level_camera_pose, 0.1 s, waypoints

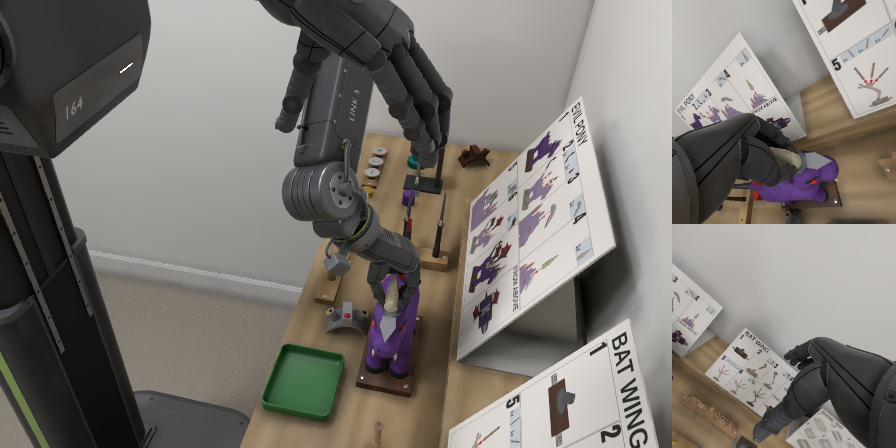R 17 192 351, 0 100 0, 97 0 -23, 81, tips 13 -10 103, 18 89 104, 3 90 105, -11 90 102, -24 88 86. L 84 567 564, -1 100 1, -99 -1 -17, 9, tips 11 -28 105, 21 -50 106, 5 -48 105, -8 -34 50, -17 -33 45. Base. Camera 796, 1 62 79, 100 -2 0
R504548338500600500597500477081t500500500i500500500m500500500r500500500l500500500 L521642391499600501401499483009t500500500i500500500m500500500r500500500l500500500 B500500500

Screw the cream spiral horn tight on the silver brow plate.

R505548338 L521641391500600500439500580000t505481493i497512496m500507496r499499498l500499499 B501499500
